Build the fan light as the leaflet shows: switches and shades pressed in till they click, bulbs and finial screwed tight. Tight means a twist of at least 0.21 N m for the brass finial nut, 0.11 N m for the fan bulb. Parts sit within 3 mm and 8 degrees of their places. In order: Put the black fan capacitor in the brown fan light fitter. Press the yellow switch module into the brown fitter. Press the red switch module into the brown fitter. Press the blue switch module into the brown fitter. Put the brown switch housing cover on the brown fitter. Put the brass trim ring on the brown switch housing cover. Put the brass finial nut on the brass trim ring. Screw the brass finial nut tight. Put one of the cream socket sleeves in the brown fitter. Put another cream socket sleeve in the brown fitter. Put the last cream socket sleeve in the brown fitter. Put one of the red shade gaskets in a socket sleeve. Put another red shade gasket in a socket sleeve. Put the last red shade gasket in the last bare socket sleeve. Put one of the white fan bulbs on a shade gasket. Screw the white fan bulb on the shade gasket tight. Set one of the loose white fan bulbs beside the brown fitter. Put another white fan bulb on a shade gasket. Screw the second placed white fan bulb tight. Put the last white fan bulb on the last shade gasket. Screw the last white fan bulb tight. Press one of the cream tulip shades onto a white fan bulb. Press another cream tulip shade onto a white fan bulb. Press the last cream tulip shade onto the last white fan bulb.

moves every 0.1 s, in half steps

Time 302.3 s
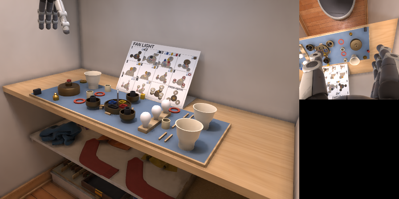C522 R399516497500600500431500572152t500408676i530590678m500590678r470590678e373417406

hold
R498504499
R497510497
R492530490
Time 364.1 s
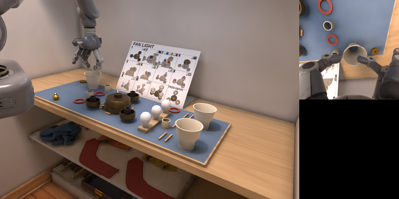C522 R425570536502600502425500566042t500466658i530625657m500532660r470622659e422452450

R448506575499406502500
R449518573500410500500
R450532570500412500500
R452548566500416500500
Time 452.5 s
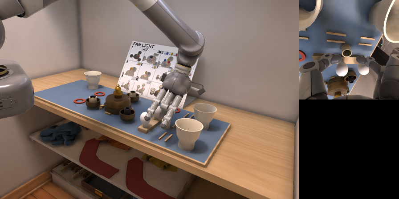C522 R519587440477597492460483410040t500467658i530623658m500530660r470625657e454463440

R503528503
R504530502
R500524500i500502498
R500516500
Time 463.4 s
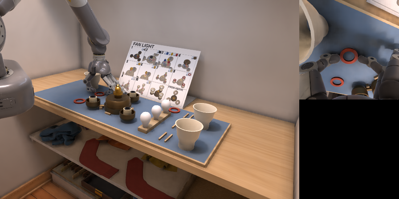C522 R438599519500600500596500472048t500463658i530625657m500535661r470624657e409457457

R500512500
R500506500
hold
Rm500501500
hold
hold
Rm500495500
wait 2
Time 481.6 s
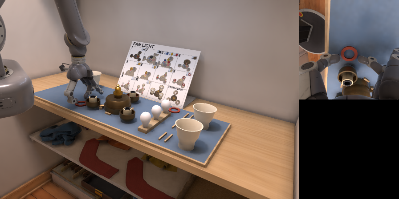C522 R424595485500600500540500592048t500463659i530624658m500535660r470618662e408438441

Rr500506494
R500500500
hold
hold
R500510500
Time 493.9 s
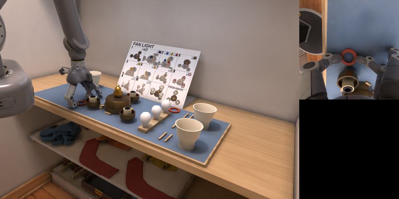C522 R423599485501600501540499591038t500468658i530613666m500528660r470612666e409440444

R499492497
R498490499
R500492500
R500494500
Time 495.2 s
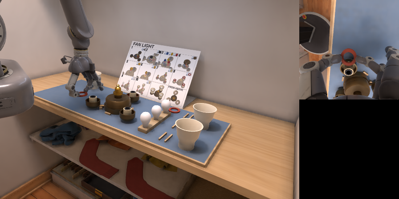C522 R426586483496600501540500592037t500468658i530610668m500528660r470609668e413432432

R563472474508500535500e576496464
R568498472509500537500e584516484
R554510479508502530500e573524494
R532510488505502518500
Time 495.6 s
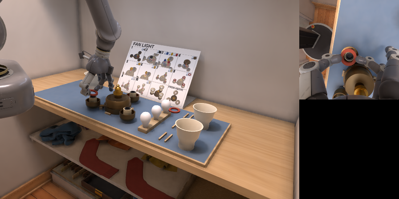C522 R440582477470595508540505592037t500468658i530610668m500528660r470609668e429433427

R511506494
R503504497501500503500
hold
R500500500
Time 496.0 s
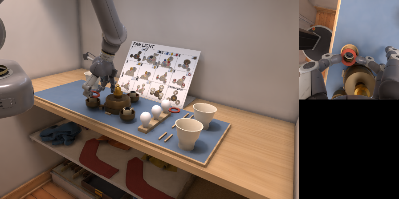C522 R441583477467594509539505592037t500468658i530610668m500528660r470609668e433435427

hold
hold
hold
R502506501502500514500
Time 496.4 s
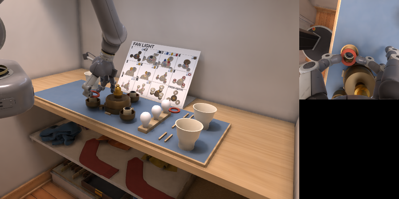C522 R441583477467594509540505592037t500468658i530610668m500528660r470609668e432435427

R501510503506500525500
R503512503505500518500
R499510502
R492506503
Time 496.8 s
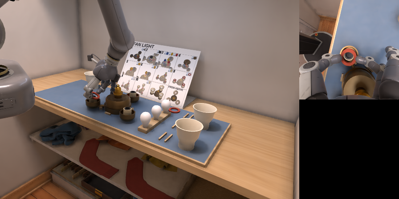C522 R441585477456589512538507592037t500468658i530610668m500528660r470609668e440439428

R492504503498500495500
R492504503492500483500
R492502503487500472500
R492504503485500466500
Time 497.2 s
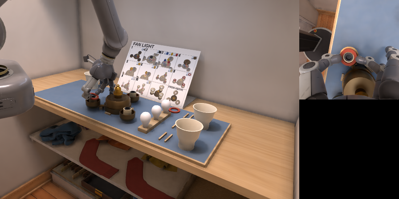C522 R439586478466594507540508592037t500467658i530610668m500528660r470609668e433437431

R495506502486500467500
R497508501489500475500
R500508500492500483500
R500510500495500491500
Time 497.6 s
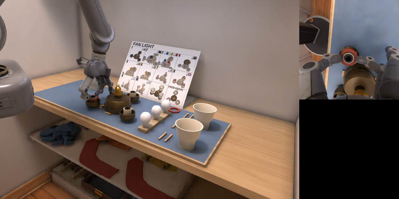C522 R439588478484599499541508591038t500467658i530610668m500529660r470609668e420436435

R500508500
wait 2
R500500500
hold
Rt500502499m500497499
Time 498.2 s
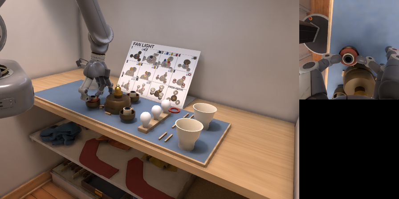C522 R439589478485599498541508591039t500467658i530610668m500529660r470609668e419437437

Rt500501500m500499500
Rt500499500m500501500
Rt500498500m500502500
Rt500496500m500504500
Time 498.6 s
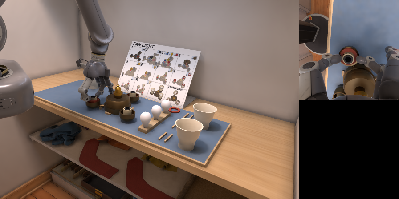C522 R439589478485599498541508591040t500467658i530610668m500530660r470609668e419437437

Rt500494502i500506496m500507503r500506496
Ri500510493r500510493
Rt500497502i500511492r500511492
Rt500499501i500509493r500509493
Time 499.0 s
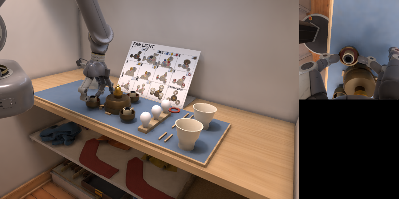C522 R439589478485599498541507591049t500461660i530618662m500534662r470618662e419436436

Ri500506495m500504502r500506495
R500500500r500504497
R500498500m500505502
Ri500501499
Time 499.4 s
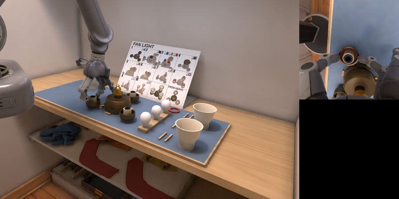C522 R439588478485599499541507591051t500461661i530624658m500536663r470625657e419436436

hold
R501500498m500499500
Rm500498499
hold
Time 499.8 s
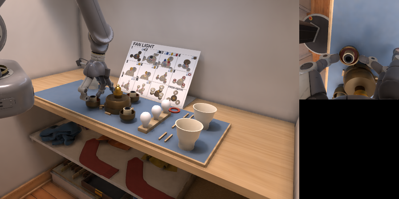C522 R439588478485599498541508591054t500461661i530624657m500538664r470624657e419436436

R500498500t500502497m500497497
R502492501500498500500t500502499i500498502m500496499r500499501
R506484501500496500500t500501498i500501500m500499498r500500499
R524460500501486498500t500501501i500499501m500498499r500499500
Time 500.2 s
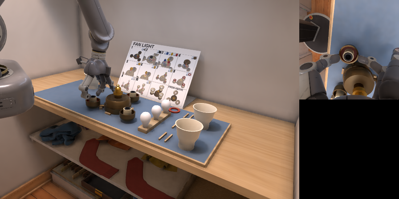C522 R440586478486599498539508592048t500463659i530625657m500534661r470623659e419435435

R547434502501472498500t500500499i500501499m500501499r500501499
R584416504500452496500r500503497
R617414503500432496500i500504497m500501500r500503497
R640434503503420495500r500505496e545504483
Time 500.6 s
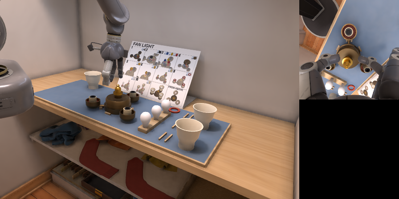C522 R457570479490599495505506600049t500463658i530623659m500535661r470620661e422431427

R651460501503414495500t500500501i500502498r500503497
R653494502503412495500
R655526503504412495500r500505496
R655556503506412496500r500503497
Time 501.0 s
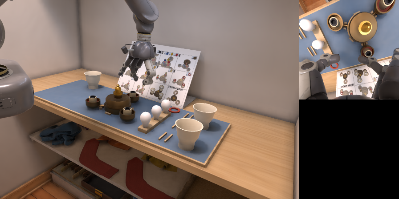C522 R491567480497600493441504581049t500463659i530625657m500535661r470620661e439438427

R653576502508414497500
R645586501510420498500r500505496
R632588501509426500500r500505496
R597578500507444499500
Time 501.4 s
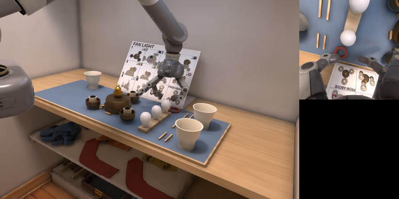C522 R526587480499600498403499526049t500463659i530625657m500535661r470623659e464460427

R563562502505464498500r500503497
R530538503503482497500
R508520502
hold
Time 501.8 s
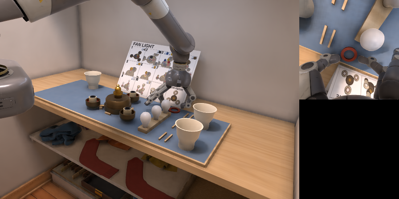C522 R532594480499600499401499514049t500463659i530625657m500535661r470625657e471471426

R500502500
hold
hold
hold
R501510503
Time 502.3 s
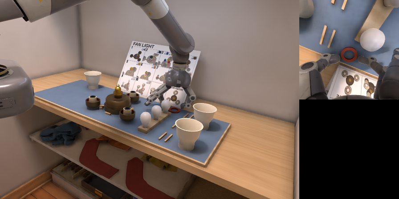C522 R532595480500600500401500514049t500463659i530625657m500535661r470625657e470470426

R502520505
R500522504
R499516502
R500510500
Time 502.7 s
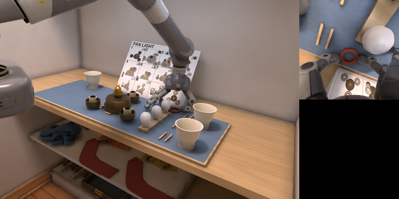C522 R532599481500600499401500514049t500463659i530625657m500535661r470625657e471474427

R500506500
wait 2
Rt500504499
hold
Rt500499500
Rt500501500i500497503m500496499r500497503
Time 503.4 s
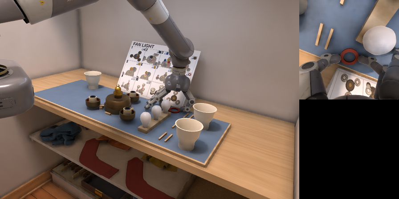C522 R532599481500600500401500514047t500464658i530625657m500535660r470625657e472474427

Ri500493506r500493506
Rt500501500i500493506r500493506
Rt500501499r500494505
Ri500495504r500494504
Ri500495504
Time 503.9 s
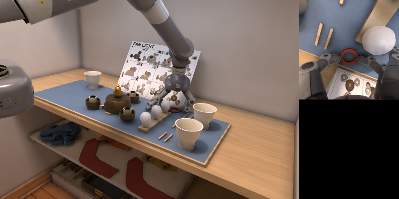C522 R532599481500600500401500514046t500464658i530619662m500533660r470618662e472474427

R503502499501500498500r500495504
R503502499t500501499r500493505
hold
Rr500495503
R503502499t500503500m500496500r500495504
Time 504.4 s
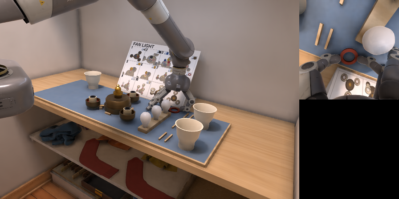C522 R532599481499600500401499514044t500465657i530617664m500532660r470615665e472474427

Rm500496499r500494504
hold
Rr500496502
Rt500503499r500495503
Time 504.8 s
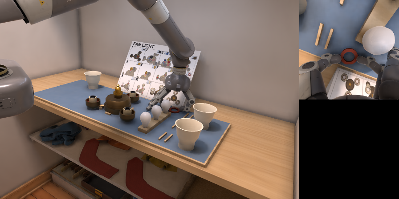C522 R532599481499600500401499514042t500466658i530616664m500531660r470614665e472474427

R502500501
R500496500
R501494498
R501492498
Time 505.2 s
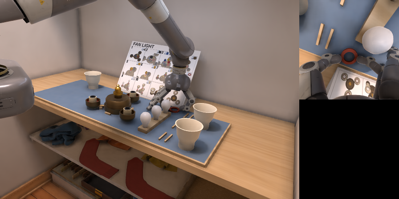C522 R532598481500600500401500514041t500467658i530615665m500531660r470612667e472473427

R500490500
R499488502
R496472498e488480503
R490446493497498501500
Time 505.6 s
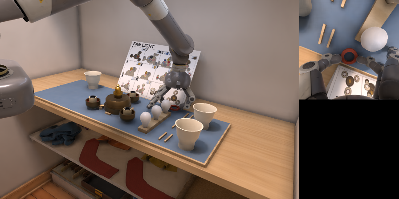C522 R532595481500600500401500514041t500467658i530614666m500531660r470610668e470470427

R467418485494496499500
R435398470487492500500
R405392454480488500500
R382400441476486500500
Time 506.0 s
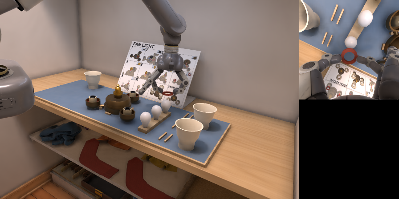C522 R522577476501600494400502510040t500467658i530614666m500531660r470610668e458450423

R371432436474484499500
R368476433472484498500
R379524438471486500500
R396560448476488500500
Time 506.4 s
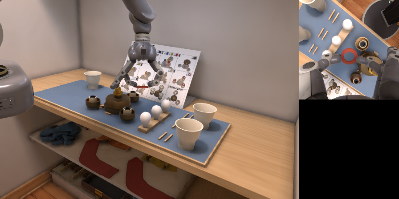C522 R491567459506596474400505495040t500467658i530614666m500531660r470610668e440435421

R425574463483492499500
R455568477489496499500
R480550491e503522532
R493528497m500497499
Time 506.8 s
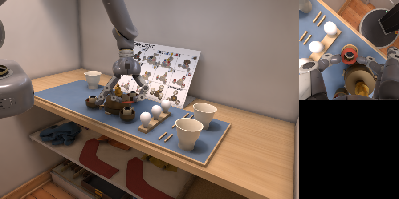C522 R480581453508594467401506491040t500467658i530614666m500531660r470610668e438438428

R498510499
R500502500
Rt500502500
R500500500
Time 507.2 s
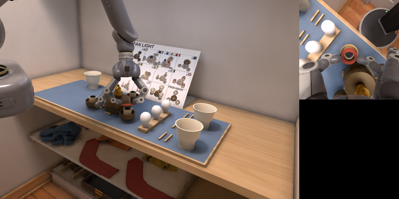C522 R480583453508594467401505491040t500467658i530614666m500530659r470610668e438439429

hold
hold
R502506501504500506500
R503512503508502512500
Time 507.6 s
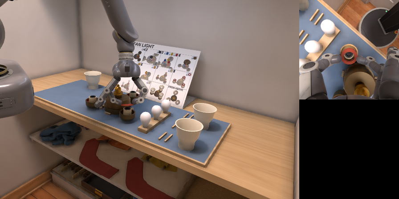C522 R480583454506594468400504491040t500467658i530614666m500530659r470610668e440439428

R504514500507502510500
R502512496
R499506493502500501500
R501502489506500501500
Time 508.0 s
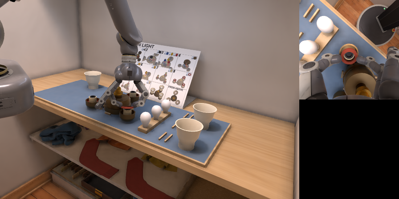C522 R480586453502595470400500492040t500467658i530614666m500530659r470610668e443440427

R502502490519500502500
R500502491531500503500
R500502491536500503500
R501504494536500503500
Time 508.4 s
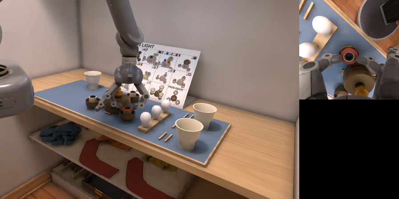C522 R480587452500599489400499492040t500467658i530614666m500530659r470610668e446436416

R501508498528500502500
R502510501519500502500
R499508502
R500508500
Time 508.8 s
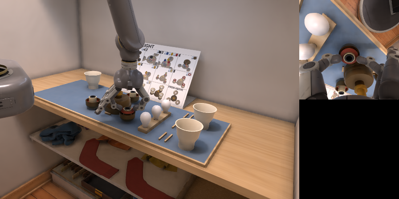C522 R480588452499600504400499491040t500467658i530614666m500530660r470610668e450435409

hold
hold
hold
Rm500497500
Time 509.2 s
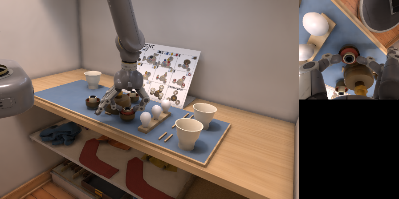C522 R480589452499600504400499491040t500467658i530614666m500531660r470610668e451435409

Rt500501500m500499500
Rt500499500m500501500
Rt500497500m500502500
Rt500496500m500504501
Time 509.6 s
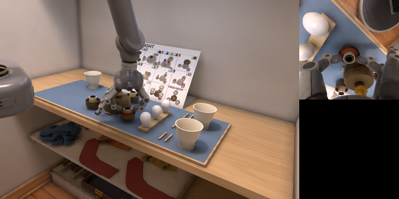C522 R480589452499600504400499491041t500467658i530614666m500531660r470610668e451435409

Rt500494503i500504497m500505503r500505496
Ri500507494r500510493
Rt500498502i500508494r500510493
Rt500499501i500506495r500508494
